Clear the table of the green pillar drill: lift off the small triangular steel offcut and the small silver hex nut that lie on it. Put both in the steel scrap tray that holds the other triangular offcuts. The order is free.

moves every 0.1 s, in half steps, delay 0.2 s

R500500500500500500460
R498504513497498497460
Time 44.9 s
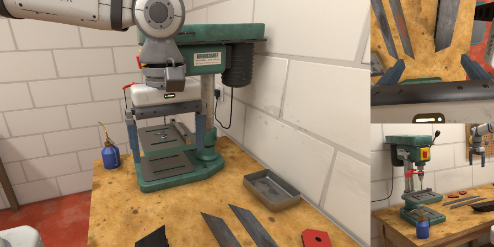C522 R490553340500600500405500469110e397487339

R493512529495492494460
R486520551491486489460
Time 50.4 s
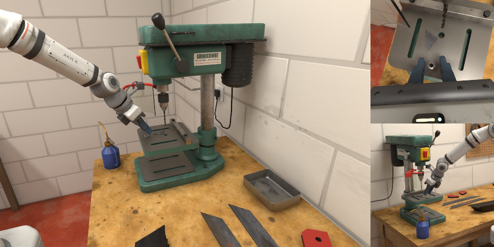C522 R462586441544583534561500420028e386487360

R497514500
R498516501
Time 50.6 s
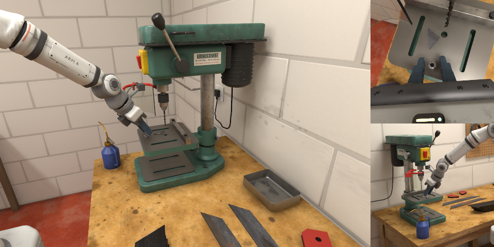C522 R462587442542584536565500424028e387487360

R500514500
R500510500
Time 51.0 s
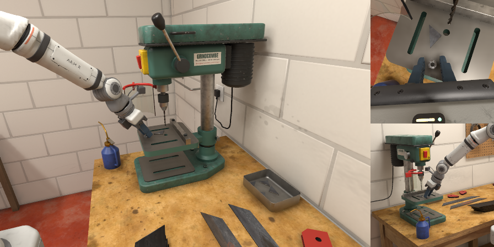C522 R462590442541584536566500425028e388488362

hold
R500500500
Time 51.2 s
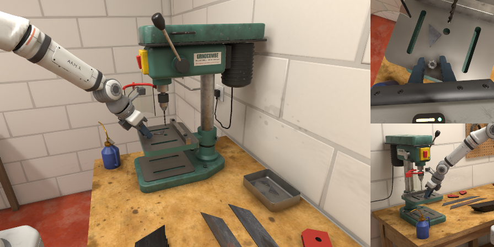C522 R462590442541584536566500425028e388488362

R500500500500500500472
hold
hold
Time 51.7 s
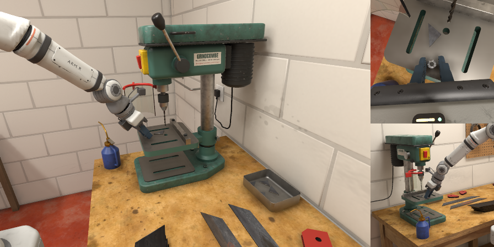C522 R462591442541584536566500425016e388488362

hold
hold
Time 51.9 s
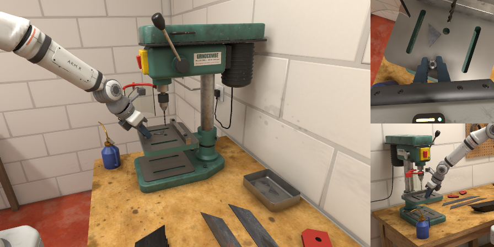C522 R462591442541584536566500425015e388488362

hold
R500494500503504503500
R500490497505508506500
R503488495509514508500
R505492490511520509500
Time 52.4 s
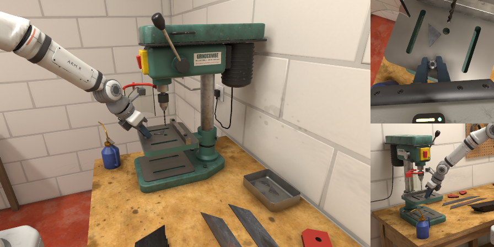C522 R462590442540584536565502424015e388488361

R507494489513526512500
R510496487514530514500
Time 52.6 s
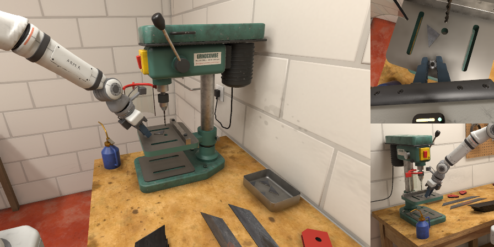C522 R462589441540584537561506421015e387488360

R514496483516532515500
R519496479513532515500
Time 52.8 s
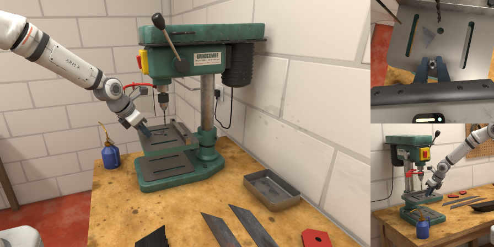C522 R463588440540584537552512416015e387487360

R529492470512532514500
R543486461509532511500
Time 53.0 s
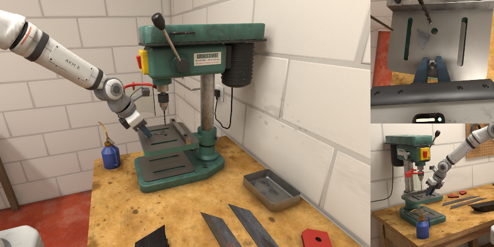C522 R464588438539584537542520411015e388487359

R564480443497522503500
R580478430483510496500
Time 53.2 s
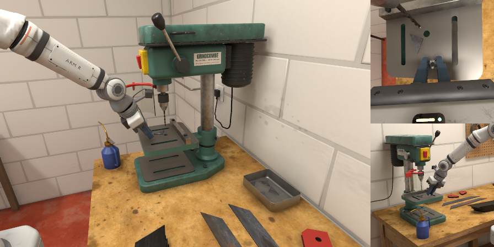C522 R467587435539584536531525408015e388487358

R591484425475504492500
R597492426474504494500
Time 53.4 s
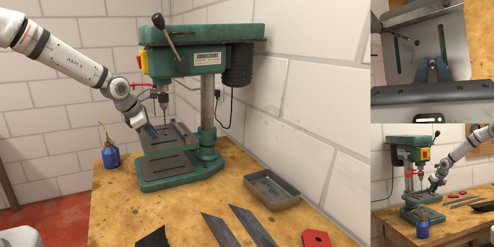C522 R474585428541585532524523406015e390487357

R599504432473504496500
R603514439476508497500
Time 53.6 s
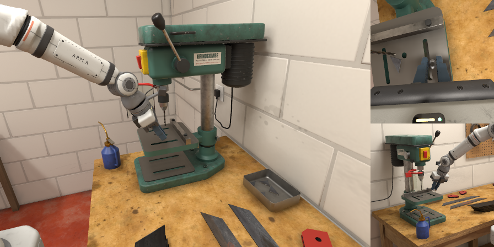C522 R483584421543587524524515404015e394488357

R605526453482510497500
R606534465487512498500
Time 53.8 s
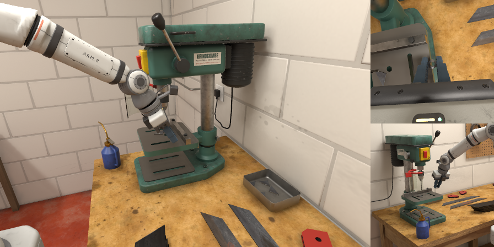C522 R491584415544588518523508403015e396489358

R607540475492512499500
R608544479494514500500
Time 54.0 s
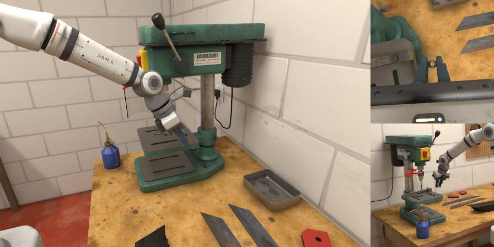C522 R504587409545589509518500402015e407494361

R606546483496516498500
R606548486497516497500
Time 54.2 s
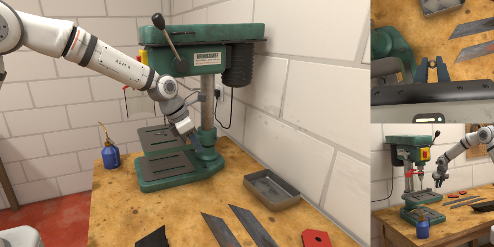C522 R515591406545589504514498401015e416499364

R606550489499514496500
R604552490500514494500
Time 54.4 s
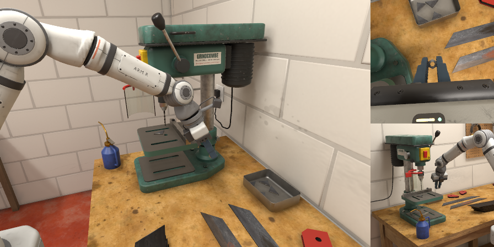C522 R525596404546589501508496400015e425506366

R604554490502514493500
R603556491502516493500
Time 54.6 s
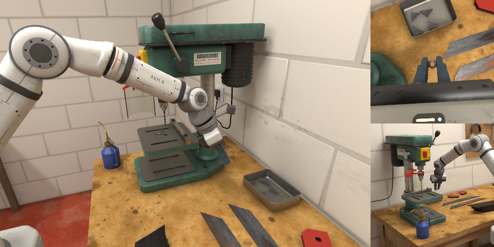C522 R536601403546589498503496400015e433513368

R599560492502516493500
R594564494504514492500
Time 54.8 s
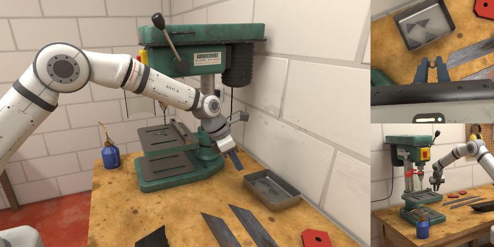C522 R546607402548588496498497400015e441522370

R583564495504512492500
R571560495504510492500
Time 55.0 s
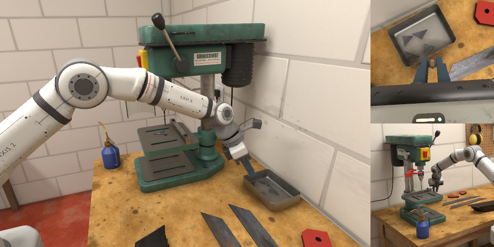C522 R556613400549587494492497400015e448532371

R551556499502506493500
R534552500502504493500
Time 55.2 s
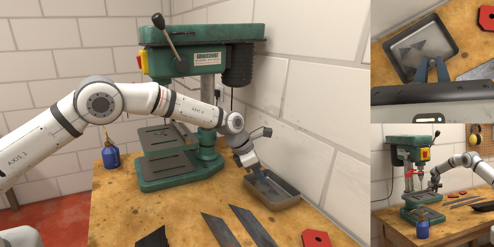C522 R564619400551586493488499401015e453541371

R517542501
R508530501
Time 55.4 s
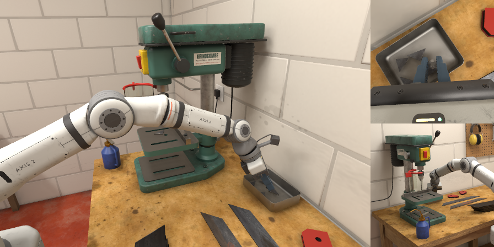C522 R569625399553585492486499401015e455547372

R503516500
hold
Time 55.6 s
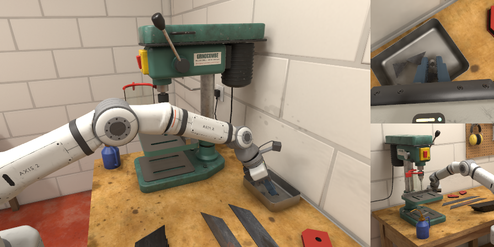C522 R570629399554584492485500401015e456550372

hold
hold
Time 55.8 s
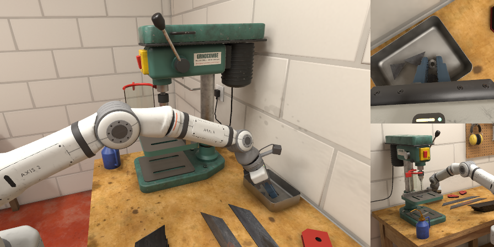C522 R571630399554584492485500401015e457550372

R500500500500500500514
hold
hold
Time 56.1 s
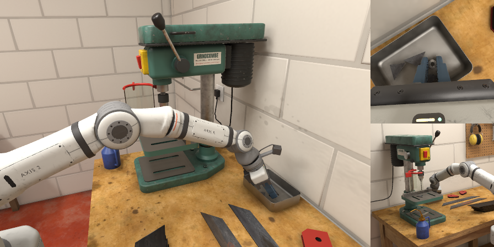C522 R571630399554584492485500401015e456550372

hold
hold
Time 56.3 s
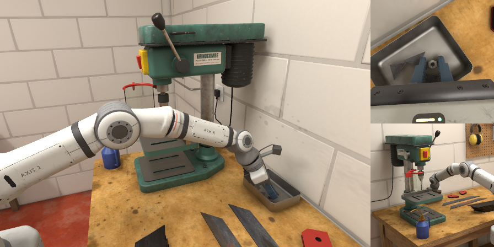C522 R571630399554584492485500401029e457550372

hold
R496478501
R490454503500500497500
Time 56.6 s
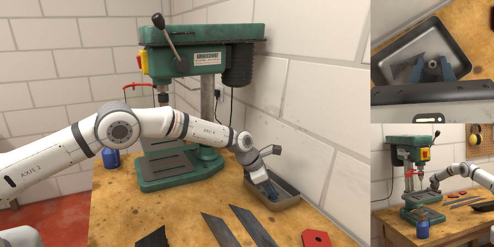C522 R571630399554584492485500401029e457550372

R477428507499498490500
R462422511497496484513
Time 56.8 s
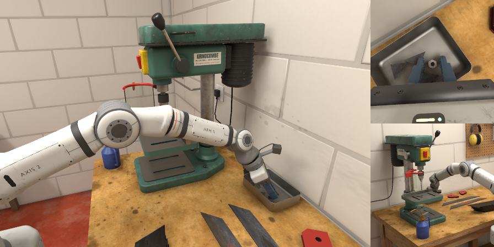C522 R570626399554583492485500401029e455547372

R445416515494494481500
R432418519496494480500
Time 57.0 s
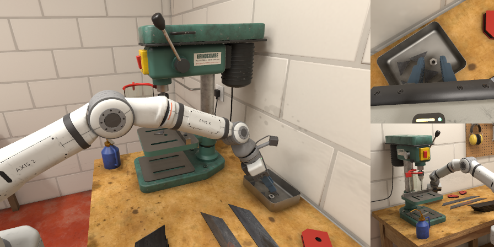C522 R567619400559580492487500401030e451538372

R419422519497492481500
R412430517497492484500
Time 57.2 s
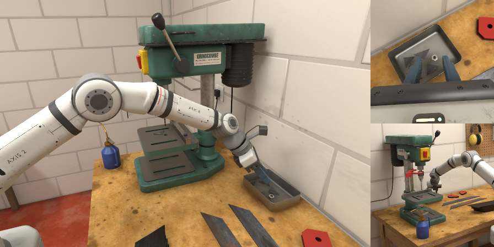C522 R560610402565576492489499401042e444527372

R408434515497492487500
R406438516500492487500
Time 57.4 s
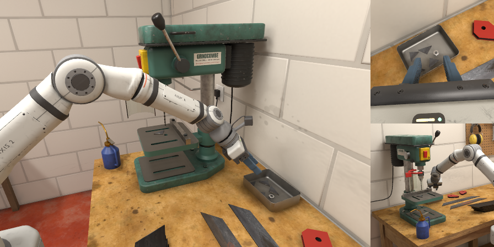C522 R551603404569572494492499400042e436517372

R405440518502492487500
R405444521502492487500
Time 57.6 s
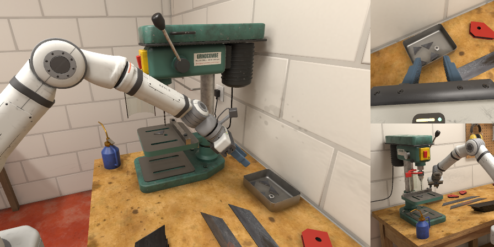C522 R542596406573568495495499400042e428509370

R403446522505492488500
R403448525508490488500
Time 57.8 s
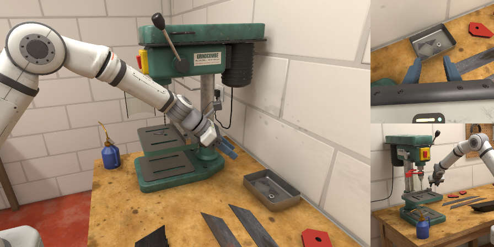C522 R532590408576565498498500400042e419503369

R401452526511488488500
R400456527510486487500
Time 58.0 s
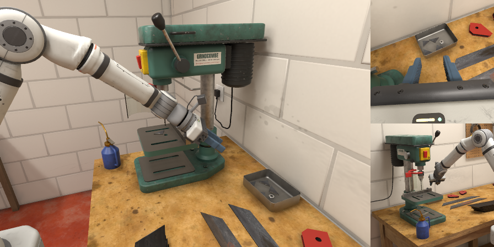C522 R525586410578562501500502400042e415500368

R398468531505478488500
R399478536501472489500
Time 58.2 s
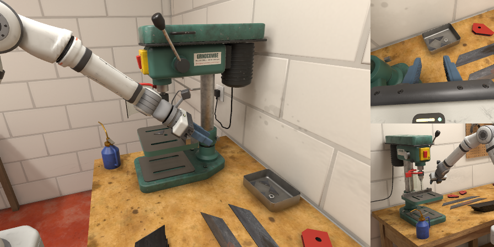C522 R512580414582557508506506400042e403493364

R403494537495466491500
R412504538489464493500
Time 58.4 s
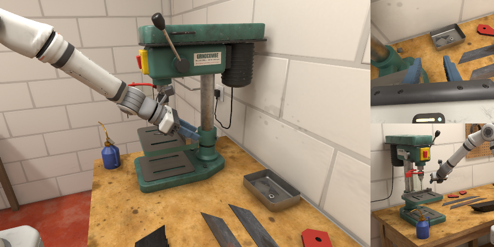C522 R502578417583553517516506401042e396490361

R417512541488462495500
R419516547489462496500
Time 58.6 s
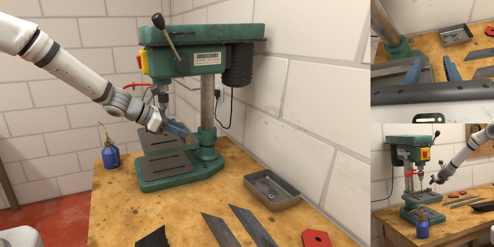C522 R495578420582552523525503403042e393489360

R422522556492464496500
R427524562497466497500
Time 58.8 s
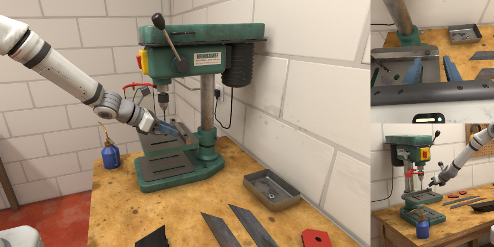C522 R485580426579552534541498409042e388487358

R438524563502472499500
R448520560504478502500
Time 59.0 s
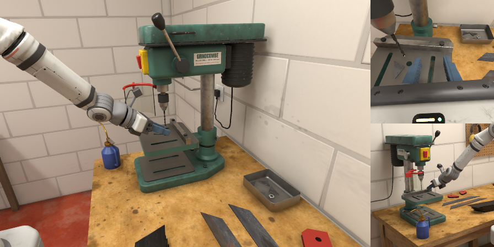C522 R477582433575551542551496414042e387487359

R460516549505484503500
R470512539505488503500
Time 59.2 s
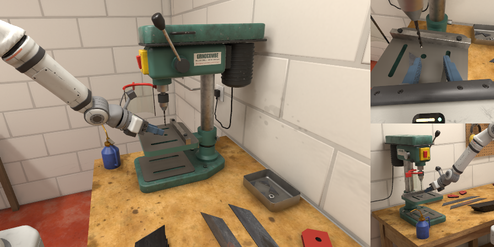C522 R472584439571551548558497418042e387488360

R485506523
R495500510
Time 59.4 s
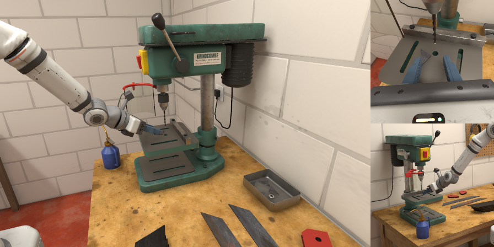C522 R468586443569551552561499421042e387488362

R500500500501500502500
hold
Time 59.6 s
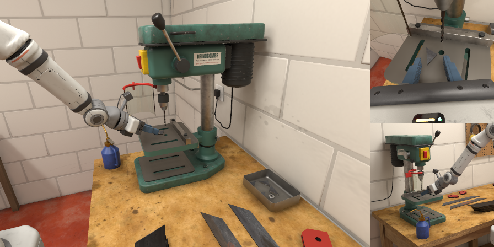C522 R468586444568551553562499421042e387488363

R500500500
hold
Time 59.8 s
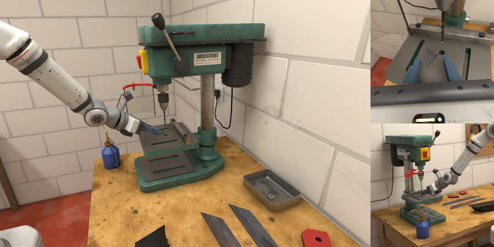C522 R468586444568551553562500421042e387488362

hold
R511502507
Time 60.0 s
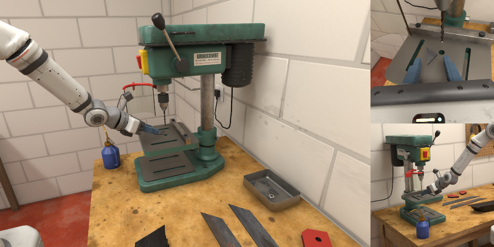C522 R468586444568551553562500421042e387488363

R520508514
R527512522
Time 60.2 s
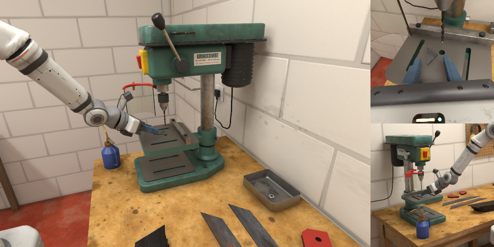C522 R468586445568551553562500421042e388488363

R524514522
R520512517
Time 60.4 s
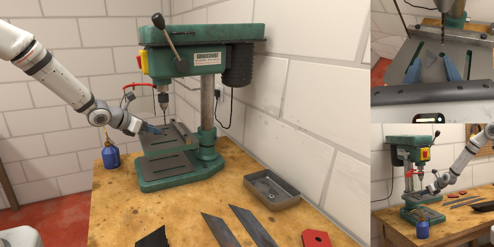C522 R471587447568551553562500421042e390489365

R516510513
R512508508
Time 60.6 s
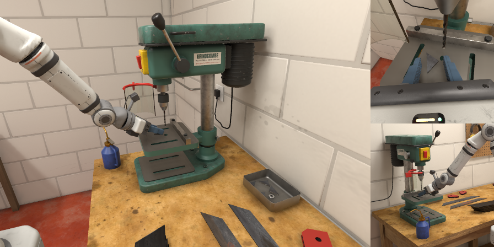C522 R473588448568551553562500421042e391490367

R508504506
R503502503
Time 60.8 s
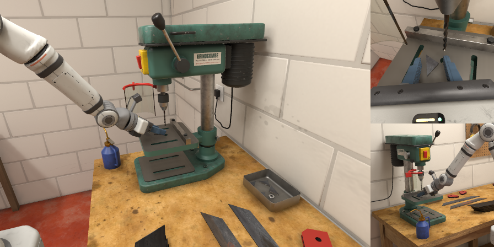C522 R474589449568551553562500421042e394491369

hold
hold
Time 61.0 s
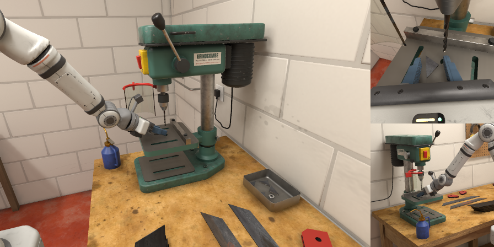C522 R475590450568551553562500421042e394492369

R500500500502500499460
R500500500500500500460
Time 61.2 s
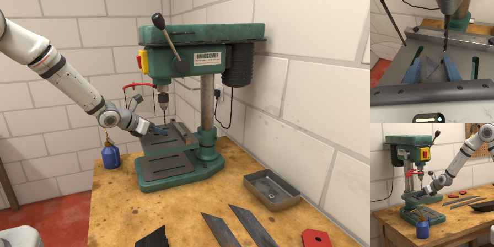C522 R475590450568551553562500421042e394492369

R500500500500500500460
hold
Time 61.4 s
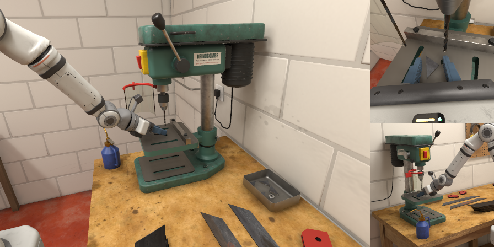C522 R475590450568550554562500421031e394492369

hold
hold
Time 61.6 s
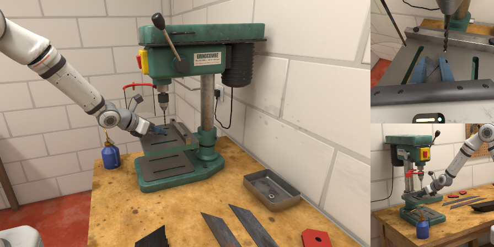C522 R475590450568550553562500421024e394492369

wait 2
R494492487498502501500
R491484471497504500500
R496478449496510501500
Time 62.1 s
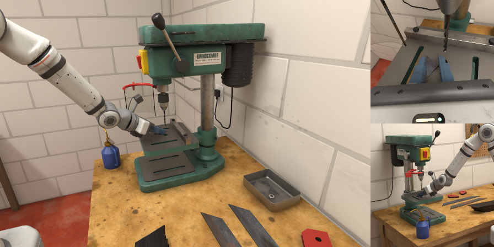C522 R475590450568550553562500421024e393491369

R506480432494516502500
R528476424496526501500
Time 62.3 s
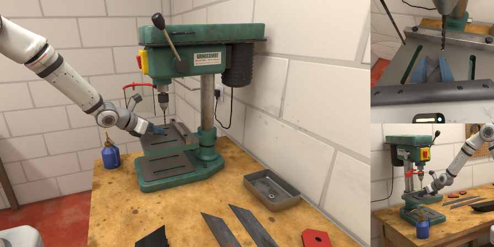C522 R474588446569551552560499420024e391490365

R547470423500534497500
R564470433503538495500
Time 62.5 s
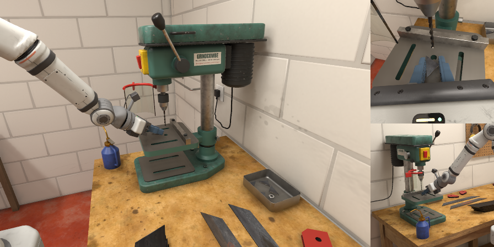C522 R475586439571553546555498417024e389488361

R576470441505540493500
R588474446505540493500
